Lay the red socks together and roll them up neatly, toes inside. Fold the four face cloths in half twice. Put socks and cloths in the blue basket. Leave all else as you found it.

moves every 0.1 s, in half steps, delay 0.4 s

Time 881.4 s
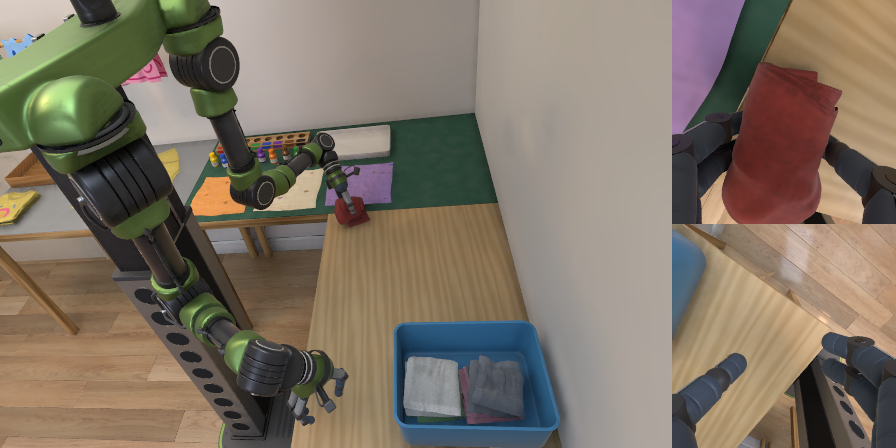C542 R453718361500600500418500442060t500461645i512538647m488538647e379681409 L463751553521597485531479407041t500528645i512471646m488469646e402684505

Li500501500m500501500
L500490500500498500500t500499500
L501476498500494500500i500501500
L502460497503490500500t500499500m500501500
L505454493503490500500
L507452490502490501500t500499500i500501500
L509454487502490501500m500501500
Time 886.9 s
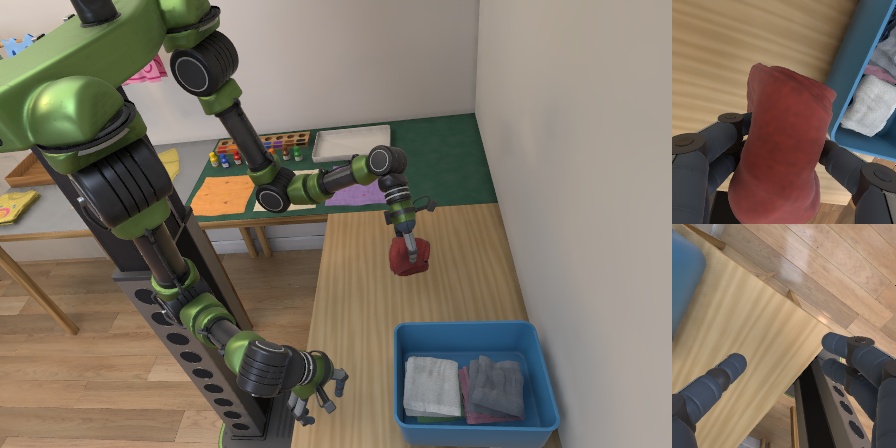C542 R453718360500600500418500442060t500461645i512538647m488538647e379681409 L508704447509598484517482403025t500520645i512479647m488478646e422681498

L507494444
L512494416t500499500
L514494403498502499500
L514494400498504499500
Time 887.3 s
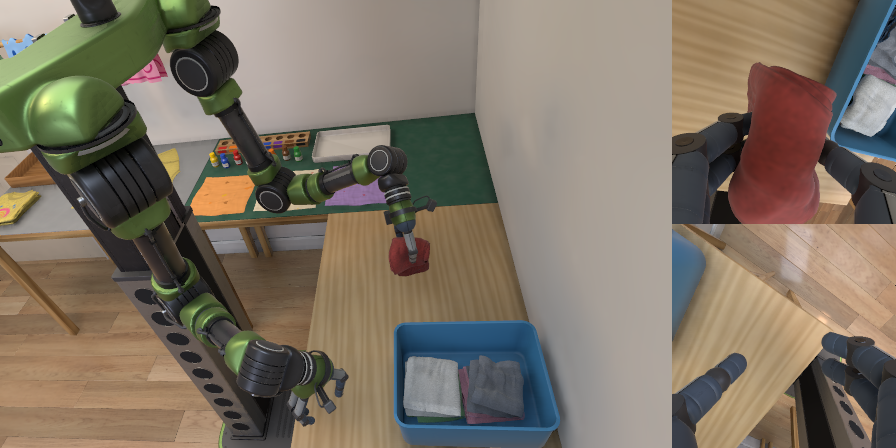C542 R453718360500600500418500442060t500461645i512538647m488538647e379681409 L508704447509598484517482403025t500520646i512479647m488477647e422681498

L512494399
L511494400
L508496401498502499500
L508496401498504496500
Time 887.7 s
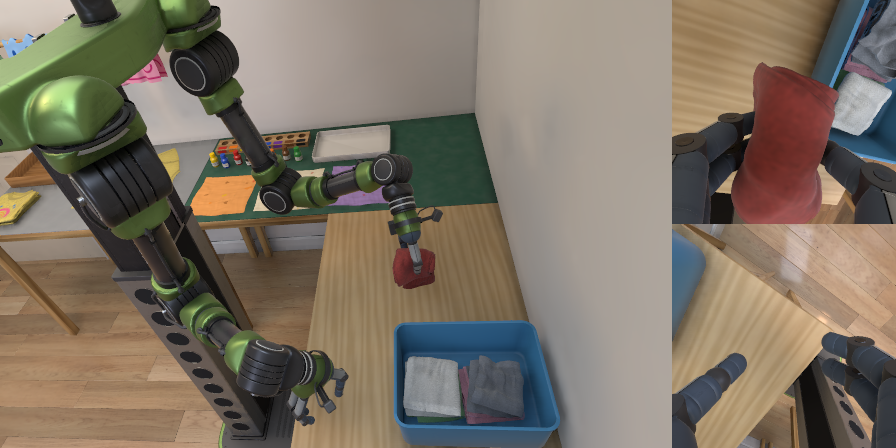C542 R453718360500600500418500442060t500461645i512538647m488538647e379681409 L510703435508598484516483403025t500520646i512479647m488477647e427680493

L505498401
L504498400
L502498399498502499500
L500500395497502498500
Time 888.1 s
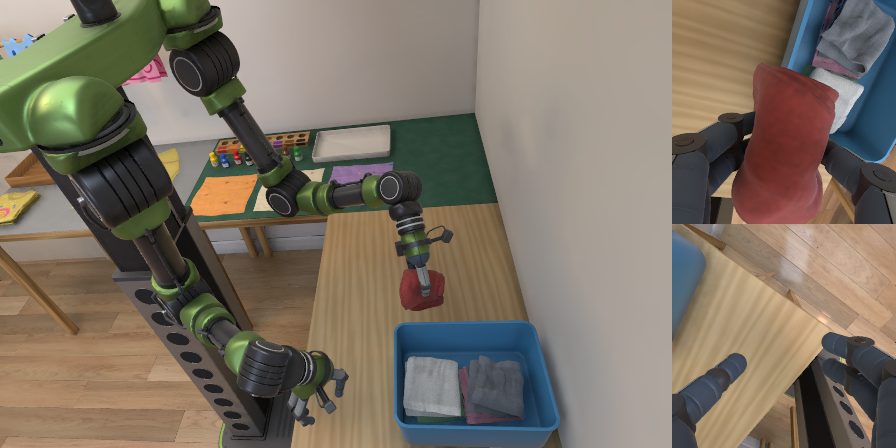C542 R453718360500600500418500442060t500461645i512538647m488538647e379681409 L512703417508598483514482403025t500520646i512479647m488477647e434676485

L498504387495502497500
L496512380492502497500
L495518377492502497500
L495524394492502497500
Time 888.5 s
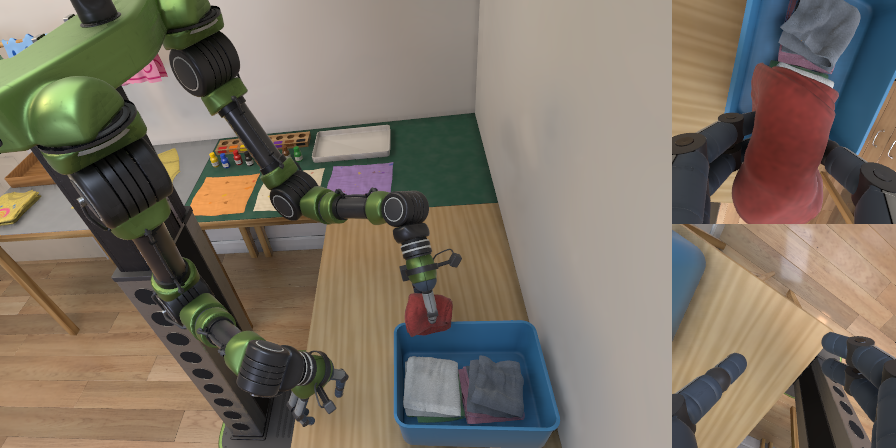C542 R453718360500600500418500442060t500461645i512538647m488538647e379681409 L513703399509598483512482402025t500520646i512479647m488477647e439671476

L497526417
L497530449494502498500
L497534476492500497500
L499540494492500497500
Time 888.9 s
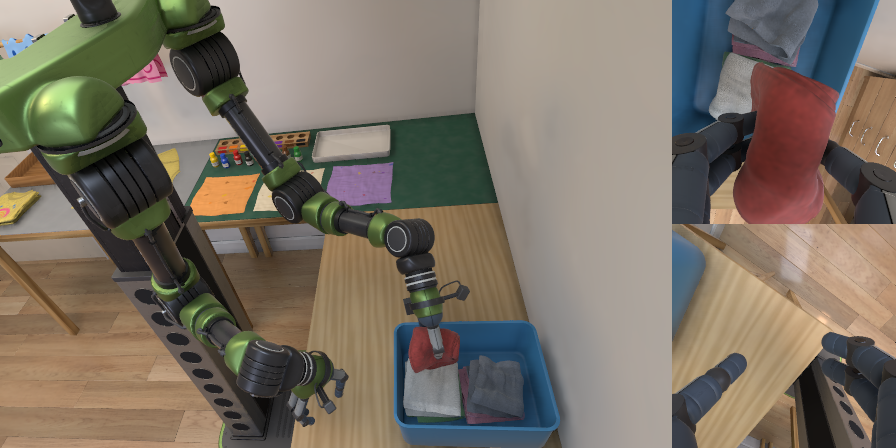C542 R453718360500600500418500442060t500461645i512538647m488538647e379681409 L513705378510597480511479403025t500520646i512479647m488477647e443665465

L497544500492500497500
L499548502494500498500
L499548502493500500500
L499544502493500500500
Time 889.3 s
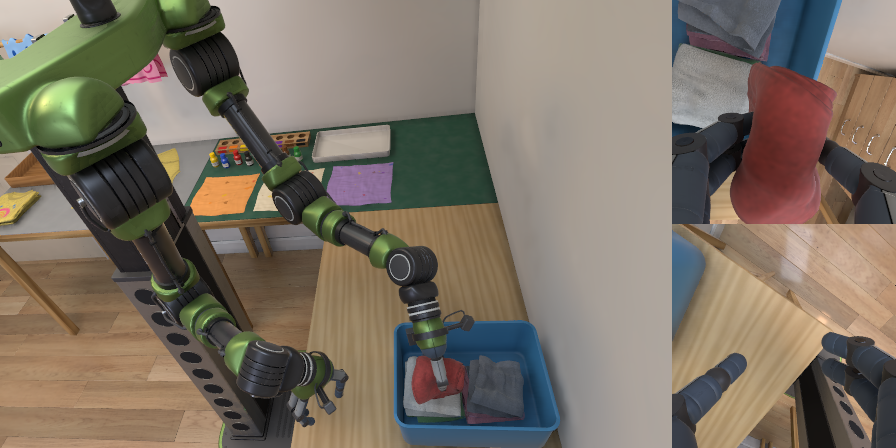C542 R453718360500600500418500442060t500461645i512538647m488538647e379681409 L513710366511597477509476403025t500520646i512479647m488477647e446660459

L498538503
L498532506496500499500
L498524510
L497520515
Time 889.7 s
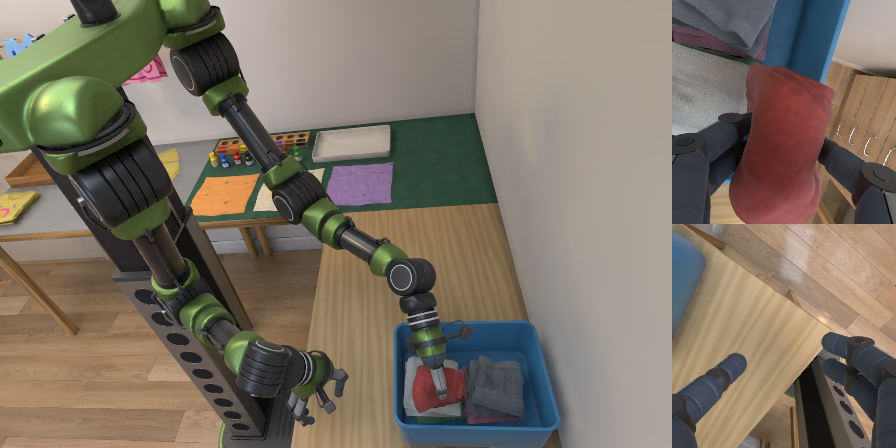C542 R453718360500600500418500442060t500461645i512538647m488538647e379681409 L513719366512596473509472404025t500520646i512479647m488477647e445660459

L496516519
L494516525
L494518533501500498500
L493522539503500500500
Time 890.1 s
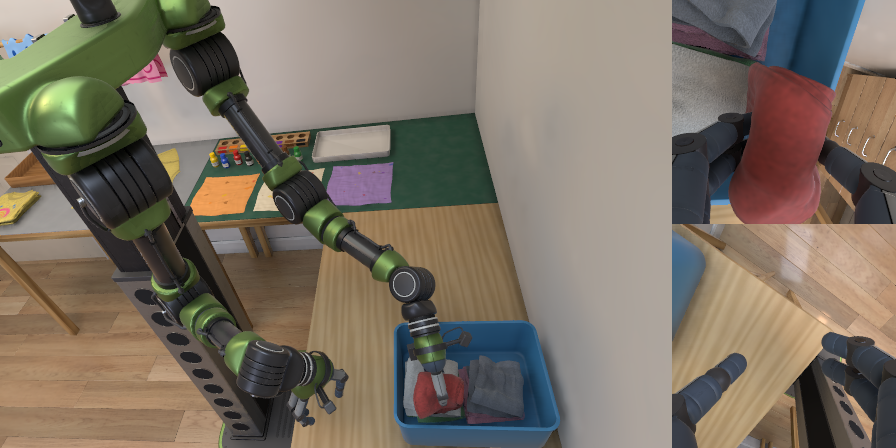C542 R453718360500600500418500442060t500461645i512538647m488538647e379681409 L513725366512595470509469405025t500520646i512479647m488477647e446660460

L495522543
L494524544504500501500
L495526545506500502500
L495530543509500501500
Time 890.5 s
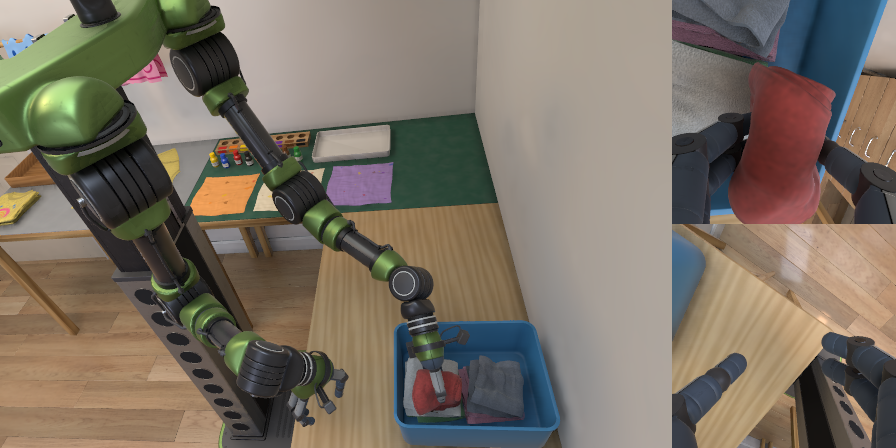C542 R453718360500600500418500442060t500461645i512538647m488538647e379681409 L513729370512595470509469405025t500520646i512479647m488477647e444663463

L494530540509500501500
L496530534507500500500
L495528528507500500500
L496526524507500500500
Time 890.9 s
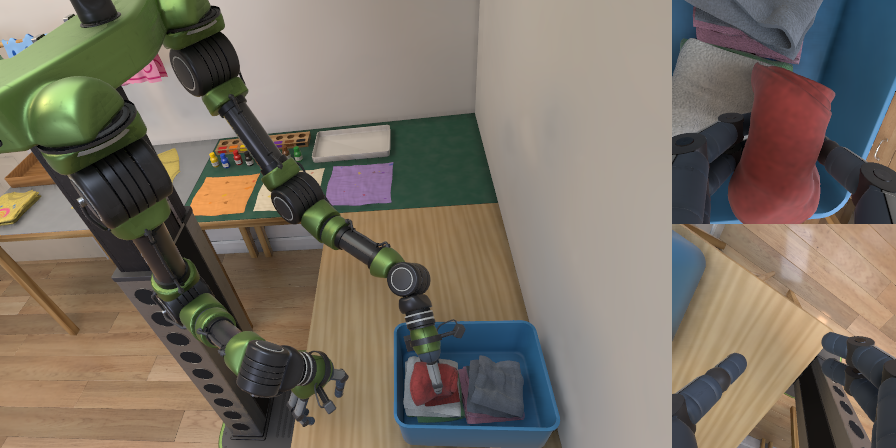C542 R453718360500600500418500442060t500461645i512538647m488538647e379681409 L512733377512596473509472405025t500520646i512479647m488477647e442666467

L495524521509500501500
L497524518509500501500
L499520512507500500500
L497516508506500499500
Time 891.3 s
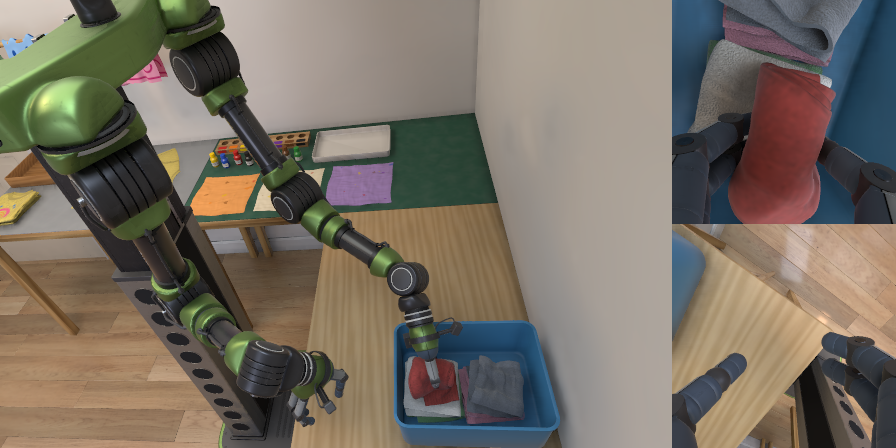C542 R453718360500600500418500442060t500461645i512538647m488538647e379681409 L512739383511597477509476403025t500520646i512479647m488477647e441667469

hold
hold
hold
hold
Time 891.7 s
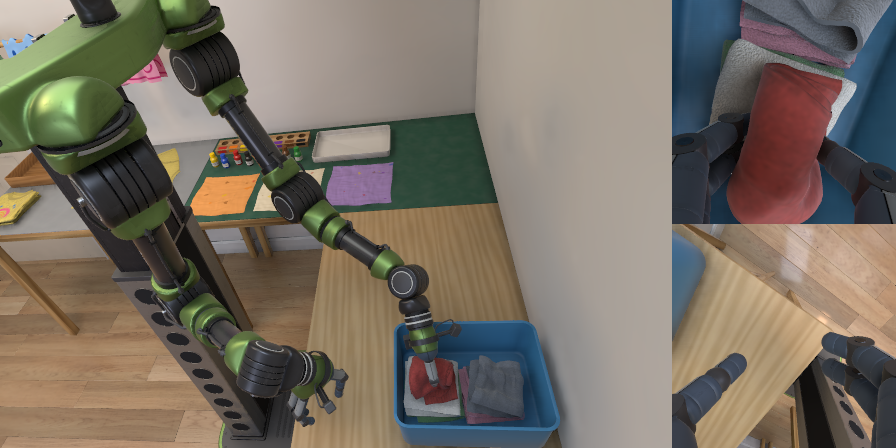C542 R453718360500600500418500442060t500461645i512538647m488538647e379681409 L511743386510598482510481402025t500520646i512479647m488477647e442667469

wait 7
L498498503
hold
hold
hold
L499498502
hold
hold
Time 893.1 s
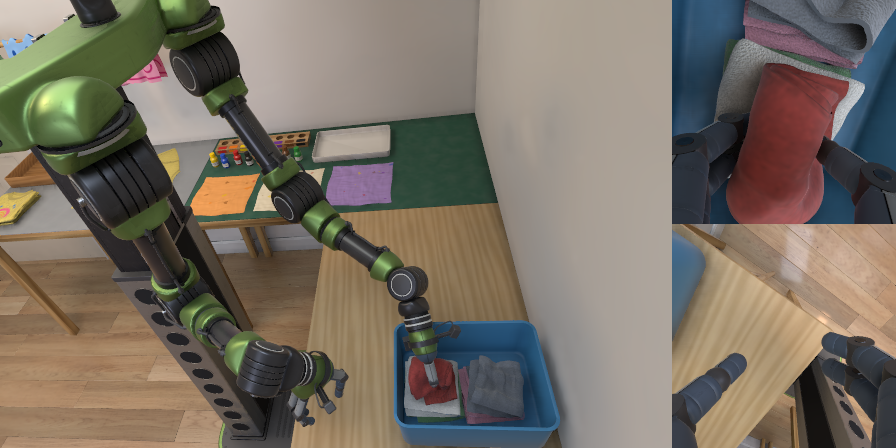C542 R453718360500600500418500442060t500461645i512538647m488538647e379681409 L511744387511598484510483402025t500520646i512479647m488477647e442667468

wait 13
L500506497504500501500
L499512492510500500500
L499512487514500500500
L499510487516500499500
L499508492516500499500
L498506496514500500500i500501500
L498502499510500500500t500501500i500499500
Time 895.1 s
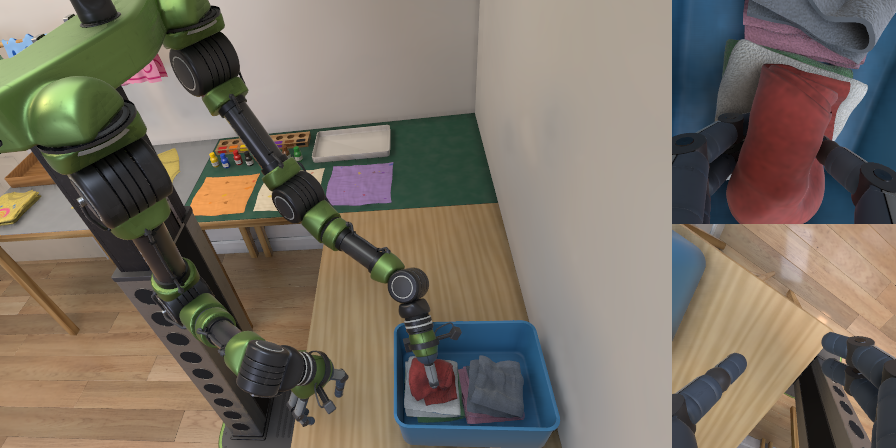C542 R453718360500600500418500442060t500461645i512538647m488538647e379681409 L511745386511598486510485402025t500520646i512479647m488477647e443665467

Lt500504500i500497500m500499500
Lt500506500i500496500m500498500
Lm500498500
Lt500504500m500498500
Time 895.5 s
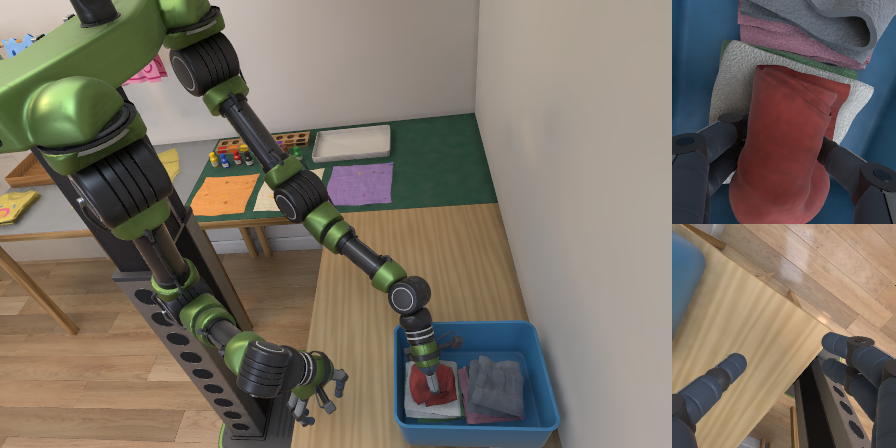C542 R453718360500600500418500442060t500461645i512538647m488538647e379681409 L511747384511599495510494401025t500520646i512479647m488477647e446660461

Lt500505500i500497500m500497500
Lt500505500i500497500m500497500
Lt500505500i500496500m500497500
Lt500506499i500496500m500496500
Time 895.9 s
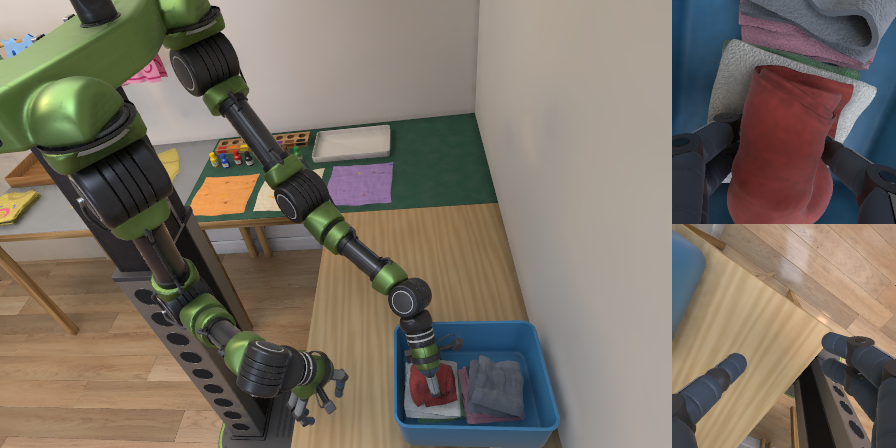C542 R453718360500600500418500442060t500461645i512538647m488538647e379681409 L511747384511599498510497401032t500525646i512476647m488476647e447659459

Lt500506499i500496500m500495500
Lt500507499i500495500m500494500
Lt500504500i500495500m500493500
Li500494500m500491500
